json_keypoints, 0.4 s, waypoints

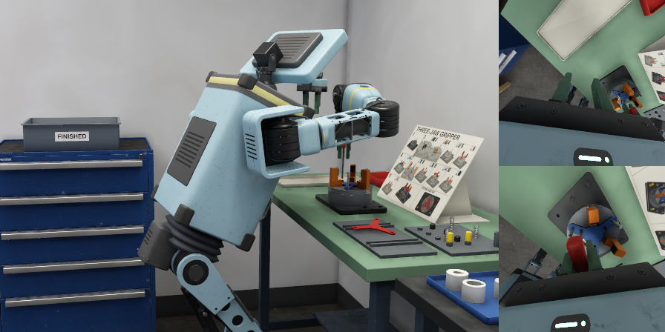R 440 75 174, 0 0 -100, 82 -57 0, 17. L 455 359 306, 0 0 -100, 49 -87 0, 38. Base. Camera -628 -1768 487, 36 92 -17, 93 -36 1
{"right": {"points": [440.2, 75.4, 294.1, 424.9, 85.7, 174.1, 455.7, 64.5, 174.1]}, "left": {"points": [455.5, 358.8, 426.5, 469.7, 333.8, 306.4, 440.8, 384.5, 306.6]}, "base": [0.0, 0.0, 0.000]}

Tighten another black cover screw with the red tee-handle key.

{"right": {"points": [440.4, 75.9, 283.4, 429.8, 84.6, 163.4, 450.9, 66.7, 163.4]}, "base": [-0.1, 0.1, 0.000]}
